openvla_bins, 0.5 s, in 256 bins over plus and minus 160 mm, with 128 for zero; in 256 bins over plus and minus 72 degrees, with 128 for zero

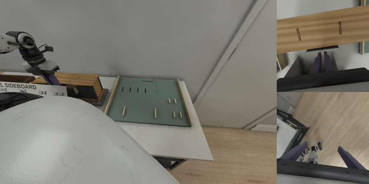R 455 276 63, 0 71 71, 37 66 -66, 128. L -460 -20 576, 0 71 71, 100 6 -5, 12. Base. Head 43 45. Camera 1361, 0 -71 -71

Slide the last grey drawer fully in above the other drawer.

128 128 128 128 128 128 255 128 148 153 133 129 128 23 128 128 128 128 128
